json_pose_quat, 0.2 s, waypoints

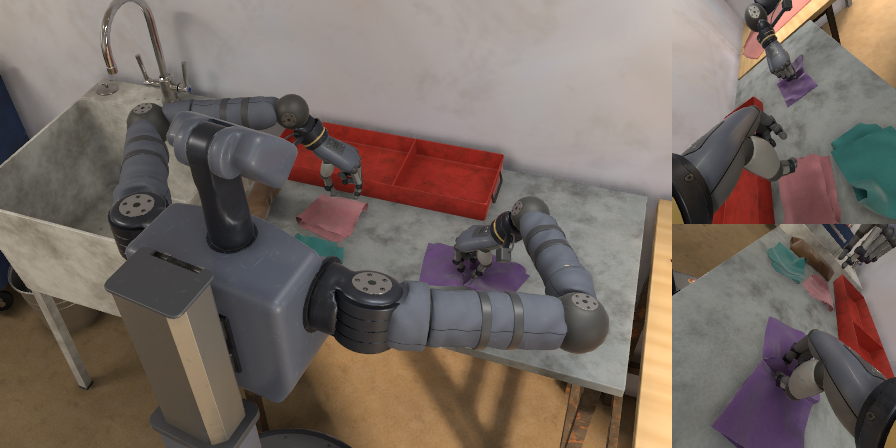R 476 -259 13, 0 -1 -100, -2 100 -1, 0, tips 16 39 121, 17 56 123, 6 44 64, -10 41 57, -21 40 52. L 478 47 132, 0 0 -100, -25 97 0, 20, tips 15 -23 124, 15 -72 125, 6 -44 74, -10 -40 66, -21 -39 59. Base. Camera -539 -555 1141, 62 38 -68, 48 -88 -6
{"right": {"position": [0.476, -0.259, 0.013], "rotation": [0.001, -0.008, 1.000, -0.006], "gripper": 0.000, "thumb": [0.016, 0.039, 0.121], "index": [0.017, 0.056, 0.123], "middle": [0.006, 0.044, 0.064], "ring": [-0.010, 0.041, 0.057], "little": [-0.021, 0.040, 0.052]}, "left": {"position": [0.478, 0.047, 0.132], "rotation": [0.001, -0.126, 0.992, -0.002], "gripper": 0.020, "thumb": [0.015, -0.023, 0.124], "index": [0.015, -0.072, 0.125], "middle": [0.006, -0.044, 0.074], "ring": [-0.010, -0.040, 0.066], "little": [-0.021, -0.039, 0.059]}, "base": [0.000, 0.000, 0.000]}

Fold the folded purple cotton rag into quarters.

{"right": {"position": [0.476, -0.266, 0.006], "rotation": [-0.002, -0.008, 1.000, -0.010], "thumb": [0.016, 0.048, 0.119], "index": [0.018, 0.046, 0.120], "middle": [0.006, 0.045, 0.063], "ring": [-0.010, 0.043, 0.056]}, "left": {"position": [0.479, 0.046, 0.131], "rotation": [0.000, -0.126, 0.992, -0.001], "thumb": [0.015, -0.023, 0.125], "index": [0.016, -0.072, 0.125]}}
